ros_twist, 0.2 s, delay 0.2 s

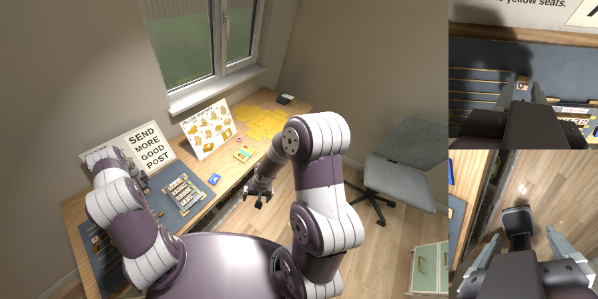R 329 -117 179, 0 0 -100, 0 -100 0, 94. L 395 496 60, -1 -1 -100, 69 -72 0, 38. Base. Camera 21 8 852, 67 5 -74, 8 -100 0

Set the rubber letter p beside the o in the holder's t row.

right_twist: {linear: {x: 0.000, y: 0.000, z: 0.000}, angular: {x: 0.00, y: 0.00, z: 0.00}}
right_gripper: {position: 0.094}
left_twist: {linear: {x: 0.001, y: 0.000, z: -0.017}, angular: {x: 0.03, y: 0.02, z: 0.00}}
left_gripper: {position: 0.012}
cmd_vel: {linear: {x: 0.000, y: 0.000}, angular: {z: 0.00}}
